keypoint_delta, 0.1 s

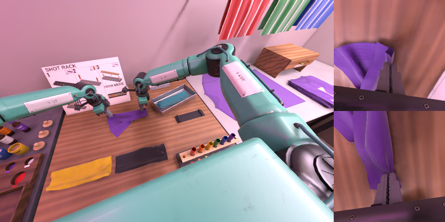R -166 553 478, -17 98 -7, -31 2 95, 2. L -352 551 423, 17 98 6, -30 0 95, 2. Base. Camera 1418, 0 77 64, 100 0 0

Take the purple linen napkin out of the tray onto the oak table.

R495509512502500496499500504 L495509512499500504502500496 B500500500
